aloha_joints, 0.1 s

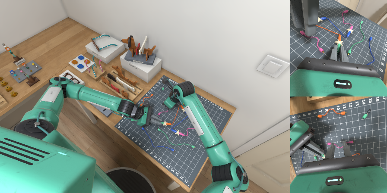R joints 63 12 -65 86 -109 86 -25, 596 83 870, -1 37 -93, 100 2 -1, 28. L joints 48 51 -78 123 -140 32 21, 504 58 822, 42 -72 -56, -86 -51 1, 9. Torso joints 591. Base. Camera 183 -135 1637, 41 37 -83, 63 -77 -3
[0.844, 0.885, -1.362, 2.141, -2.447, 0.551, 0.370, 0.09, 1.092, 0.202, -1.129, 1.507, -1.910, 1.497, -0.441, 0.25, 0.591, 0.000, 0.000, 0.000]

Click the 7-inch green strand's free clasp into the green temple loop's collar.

[0.843, 0.886, -1.363, 2.141, -2.446, 0.550, 0.369, 0.00, 1.109, 0.147, -1.134, 1.440, -1.985, 1.465, -0.286, 0.25, 0.591, 0.000, 0.000, 0.000]
